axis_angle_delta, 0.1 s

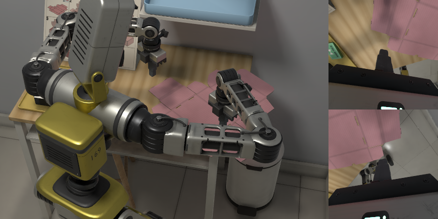R 375 -274 150, 0 0 -100, -28 -96 0, 0. L 475 82 151, 0 0 -100, -27 -96 0, 0. Base. Camera -767 -771 1457, 59 38 -71, 53 -85 -1

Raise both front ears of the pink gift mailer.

right position: -0.2 -0.1 -1.1
left position: -0.1 0.0 -1.1; gripper: 0.0
base: 0.0 0.0 0.0
